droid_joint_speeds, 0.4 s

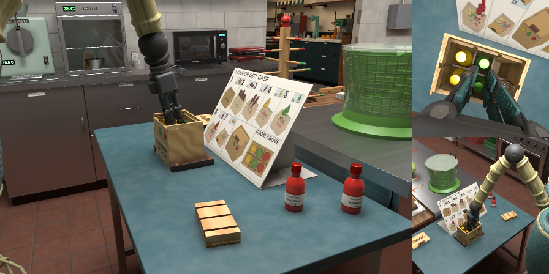R joints 148 -1 7 124 -36 -16 72, 643 -186 141, 19 -10 -98, -52 -85 -1, 22. Torso joints 644. Base. Camera -126 -859 417, 77 55 -32, 57 -82 -2

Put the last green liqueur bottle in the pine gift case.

[-0.03, -0.02, -0.01, -0.01, 0.00, 0.03, 0.00, 1.00, -0.002, 0.000, 0.000, 0.000]
